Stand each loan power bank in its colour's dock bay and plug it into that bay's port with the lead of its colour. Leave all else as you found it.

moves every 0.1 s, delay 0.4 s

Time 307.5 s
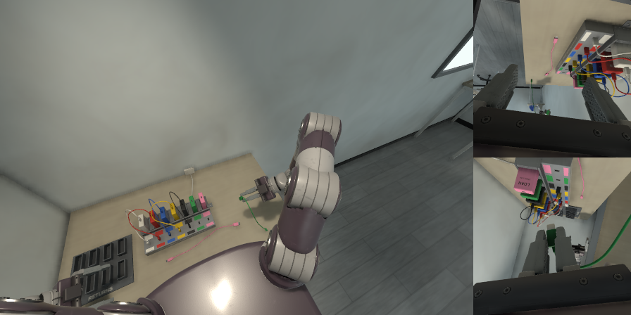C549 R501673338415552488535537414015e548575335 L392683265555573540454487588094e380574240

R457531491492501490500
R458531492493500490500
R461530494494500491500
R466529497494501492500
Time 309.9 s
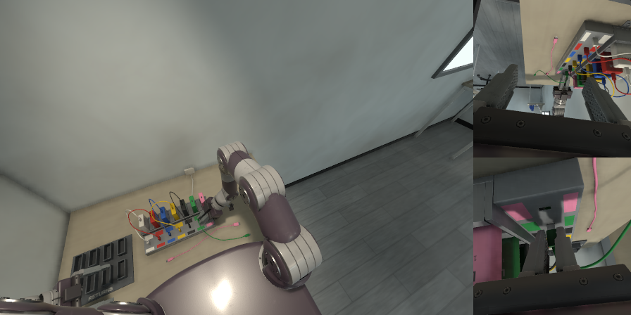C549 R453716332436571472541501409015e495606340 L392683265556573540453487588094e381574240

R501502500500501499500
hold
hold
R501504499
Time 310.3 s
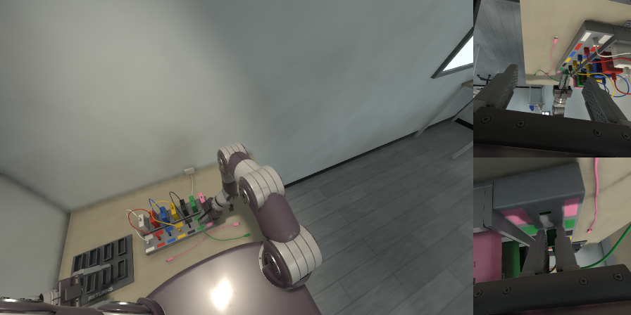C549 R453717332435571471541501409015e495608341 L392683266556573540453487588094e380575241

R501506499
R501507500
R501507500
R501507499
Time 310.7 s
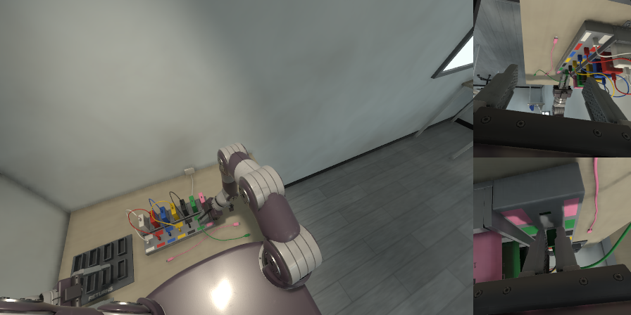C549 R453717332435571471541500409015e495608341 L392683266556573540453487588094e380575241

R501507499
hold
hold
R501504499
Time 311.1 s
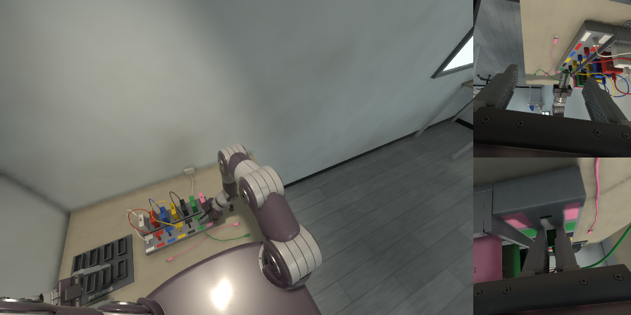C549 R453719332435570471541500409015e495609341 L392683266556573540453487588094e380575241

R500501499501500498515
R500500499
hold
hold
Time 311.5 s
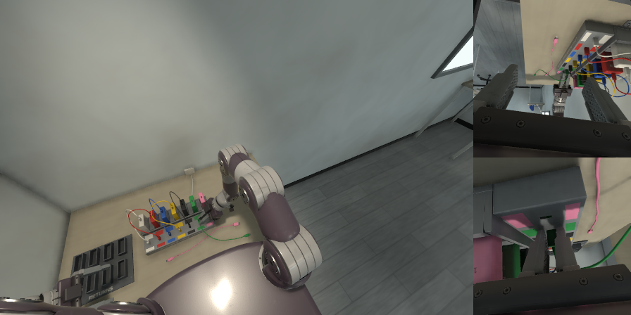C549 R453719332434570471541501409015e495610341 L392683266556573540453487588094e380575241

R502498499
R505494500
R509488501
R518483498501500497500
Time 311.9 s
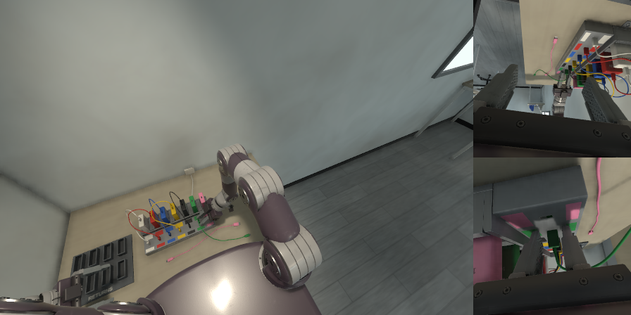C549 R453719332435571472540500409030e495609340 L392683265556573540453487588094e381574240

R526481494502501493512
R533487489505502484500
R539496485509502474500
R543502484512503465500
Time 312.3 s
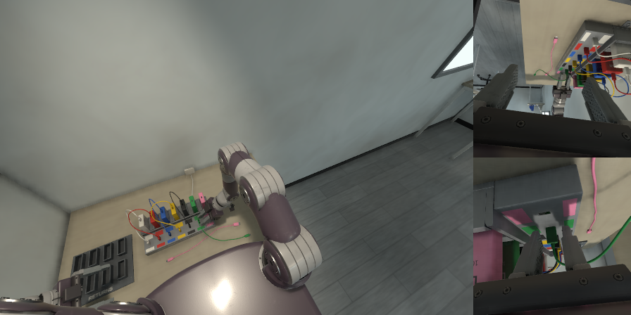C549 R454716332436571472540501409030e496606340 L392683265556573540453487588094e381574240

R546505486513504459500
R548505486514504456500
R549503485514504455500
R549500484514504455500
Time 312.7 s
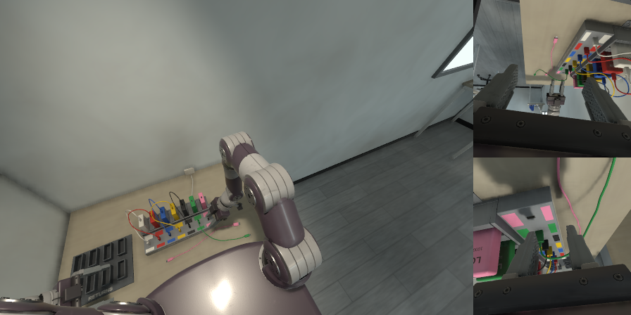C549 R468711328453586480538499407042e497592336 L392683265556573540454487588094e380574240

R547499486514504457500
R540503488513503463500
R531508490510502471500
R519511494506501482500
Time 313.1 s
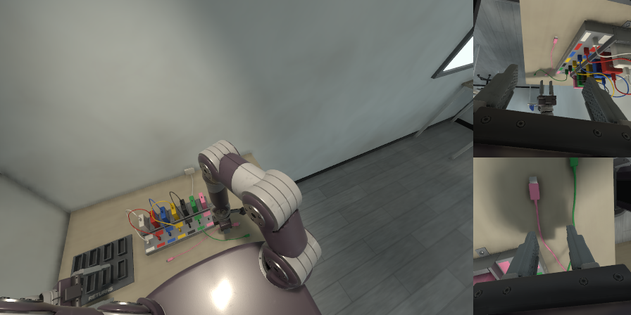C549 R488713322513599501531497405042e486587317 L392683266556573540454487588094e381574241

R509512497503501492500
R504508499 L502499500
hold
hold
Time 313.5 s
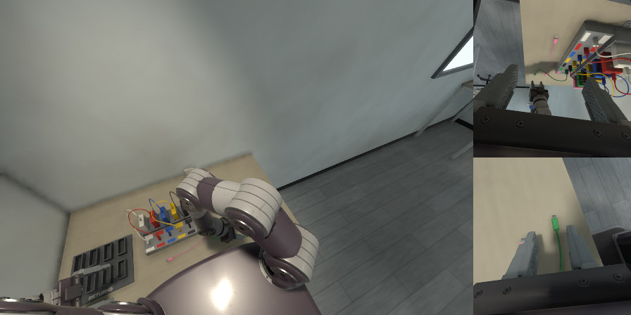C549 R505714317563576516525499403042e473601306 L392683266555573540453487588094e381574241

hold
hold
hold
R500500500
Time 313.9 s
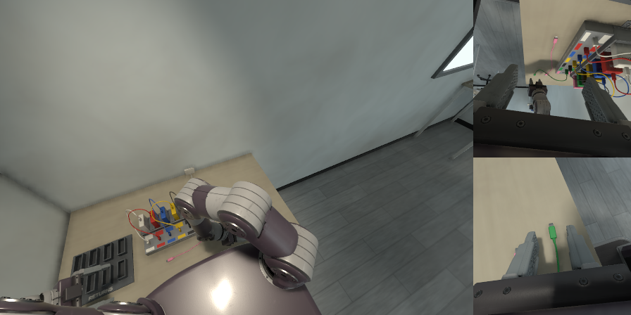C549 R507718317568571517524500403042e471608305 L392683266556573540454487588094e381574241

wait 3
R506506501500498499479
R512513503500497499500
R513517504500497499500
R512518503500497499500
R507515501
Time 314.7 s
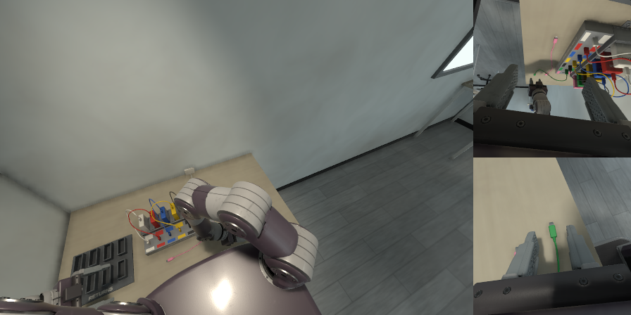C549 R507718317568571517524500403042e471608305 L392683266556573540453487588094e381574241

R502511500
hold
R501503500
R501503500500500501479
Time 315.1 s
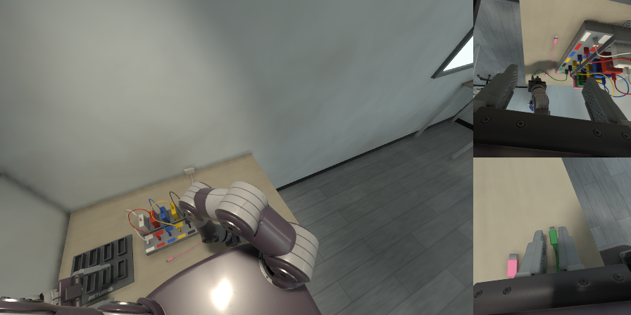C549 R511725318569569520528499404021e472615306 L392683266556573540453487588094e381574241

hold
hold
hold
hold
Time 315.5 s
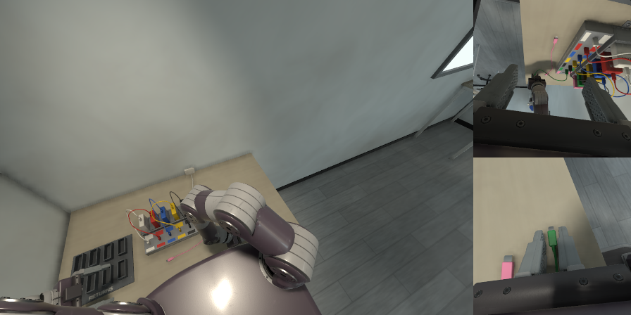C549 R512727319569569520529499404021e472618307 L392683266556573540453487588094e381575241

hold
R501496500
R499488501500500503500
R492474502502499509500
R484463504505498515500
R475457507507497523500
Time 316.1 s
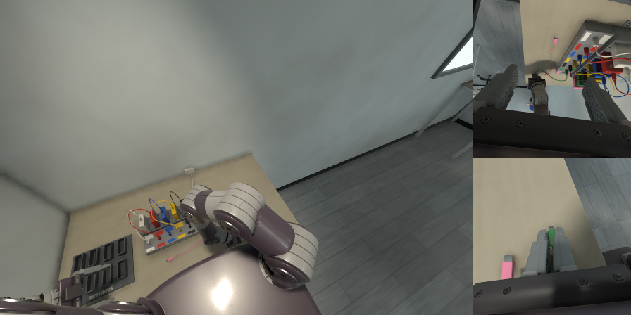C549 R512727319569569521529500404011e472618306 L392683266556573540453487588094e381574241

R468454509507496529500e534432485 Le500501500
R465453509504495531500e544435483 Le501500500
R462453509502494531500e552443482 Le501500500
R458455511499494530500e551455484 Le502500500
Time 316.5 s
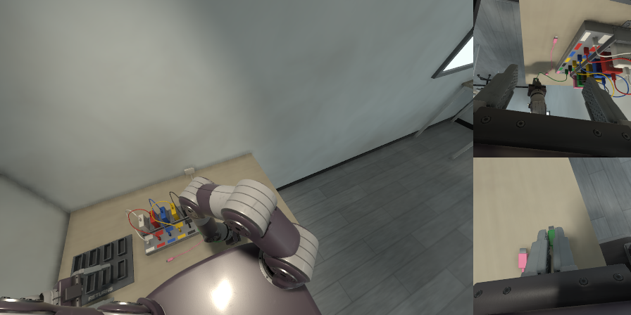C549 R508717320559577524530507405011e475603304 L392683266556573540454487588094e381574240

R455457513496494529500e546466487
R452459515492493527500
R449461516489491525500
R448463517486490524500
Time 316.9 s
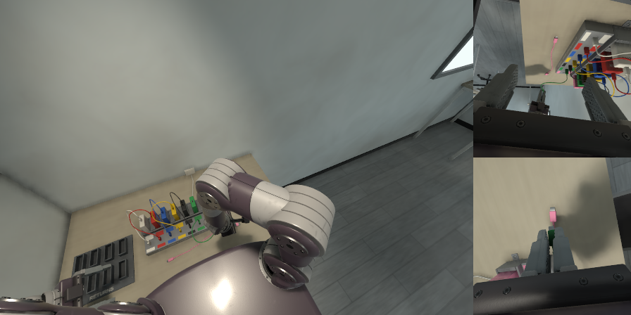C549 R492699324517593533529528408011e494577297 L392684266556573540454487588094e381576241

R447465516484490523500
R445472513480489522500
R444481510478489521500
R447493509479491518500
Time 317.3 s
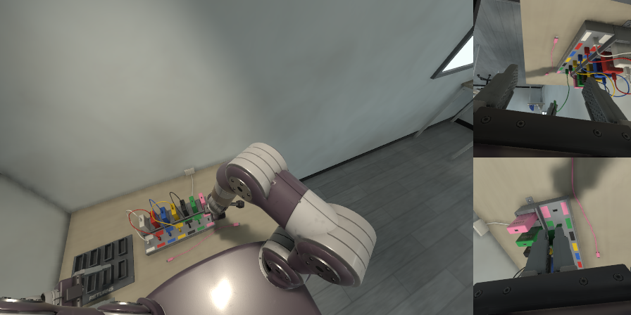C549 R470681330476595522527528408011e507564296 L392684266556573540454487588094e381576241

R453503510483493515500
R472515515489496510500
R493526522495499506500
R511533526499500503500
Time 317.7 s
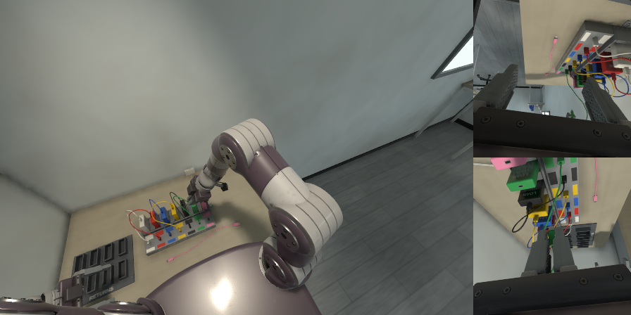C549 R447669335447584490535511407011e502563311 L392684266555573540453487588094e381576241

R521537527
R522536522
R518532515e508529512 Le498501500
R512523508
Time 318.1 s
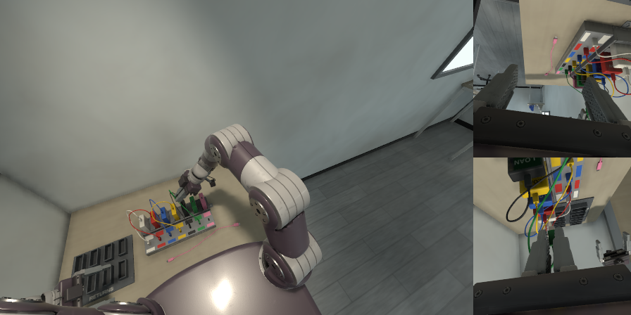C549 R434676341437572471541499409011e495578325 L392684265556573540453487588094e382576240

R508514503
R505506501
hold
R501500500
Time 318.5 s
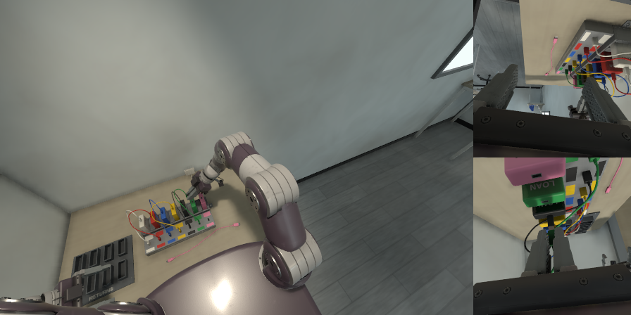C549 R442690350436571471541500409011e498592333 L392683265555573540453487588094e381575240

hold
hold
R503503500
R504507501
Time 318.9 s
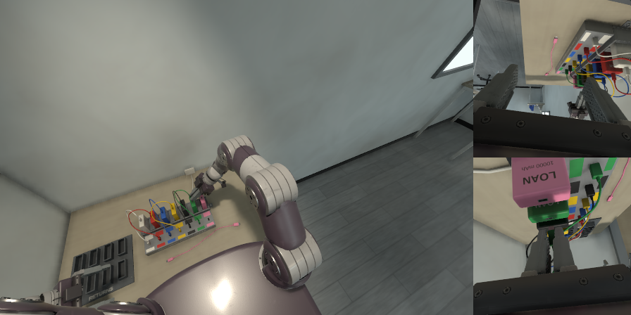C549 R444694351436571471541500409011e499595334 L392683265556573540453487588094e381575240

R503505501
hold
hold
hold
hold
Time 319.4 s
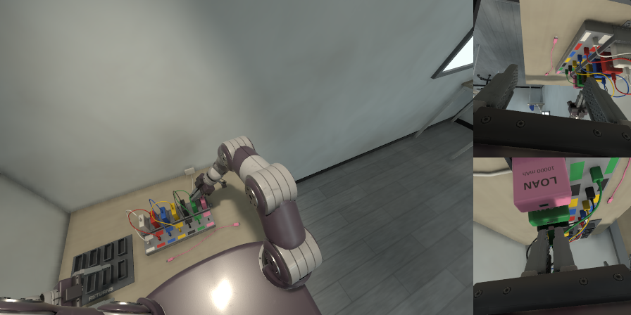C549 R444696351436571471541500409011e499596335 L392683265556573540453487588094e381575240

hold
R502499500
hold
R502499499
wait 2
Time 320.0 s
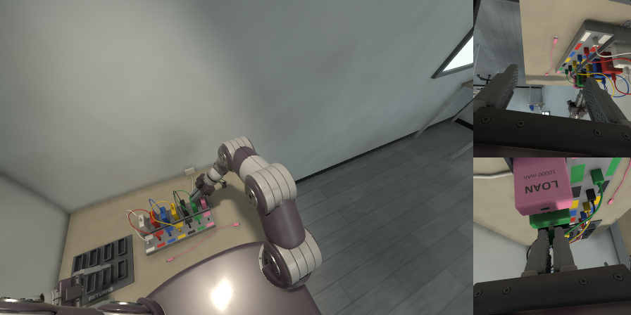C549 R444696352436571471541500409011e499597335 L392683265556573540453487588094e381575240

R500502499
R499504499
R500504499
R501504499
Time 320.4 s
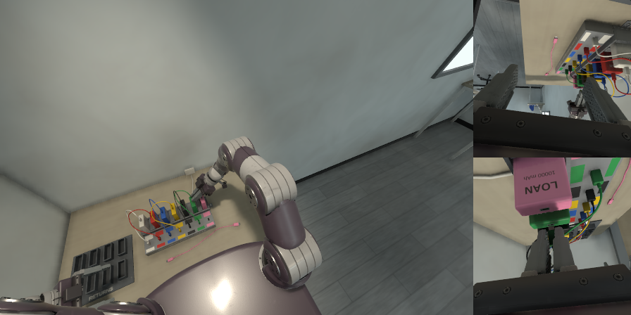C549 R444696351436571471541500409011e499596335 L392683265556573540453487588094e381575240

R502505499
R502506499
hold
hold
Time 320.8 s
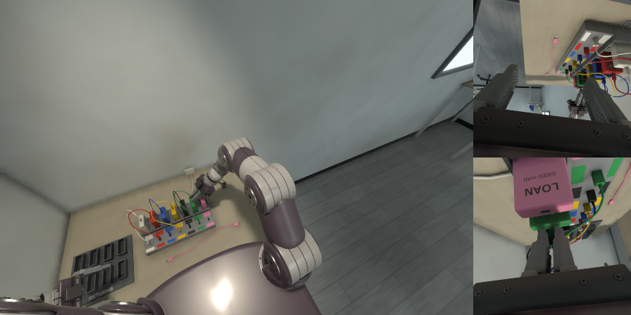C549 R444697352436571471541500409011e499598336 L392683265556573540453487588094e381575241

hold
R501506499
R501507499
R500507499
R501507499
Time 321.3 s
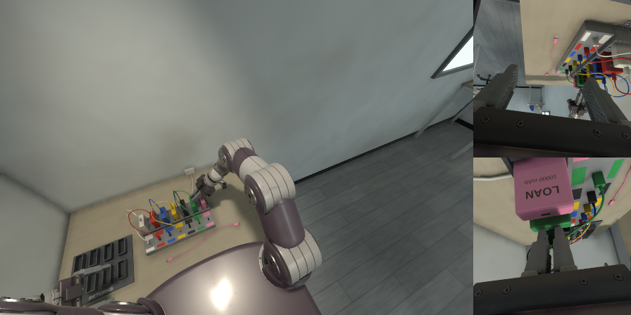C549 R444698352435571471541500409011e499599336 L392683266556573540453487588094e381575241

hold
hold
hold
R500503499
